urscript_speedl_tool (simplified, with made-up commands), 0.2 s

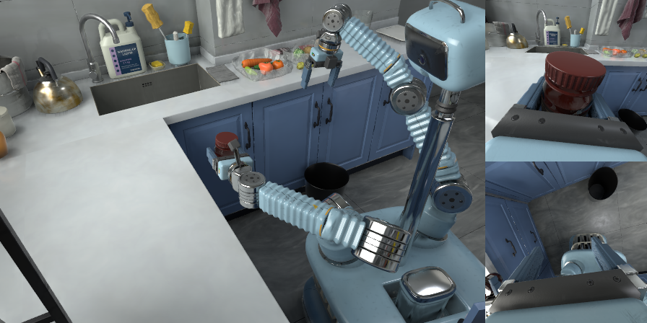R 228 534 1143, -17 98 11, 93 12 34, 94. L -93 621 887, -38 9 92, 92 14 37, 73. Camera 695, -3 60 80, 100 5 0

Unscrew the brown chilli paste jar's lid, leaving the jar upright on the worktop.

right: speedl(in_tool([0.000, 0.000, 0.000, 0.00, 0.00, 0.00]), a=5)
right: rq_move(0)
left: speedl(in_tool([-0.033, -0.206, -0.067, 0.70, -0.07, -0.14]), a=5)
left: rq_move(83)
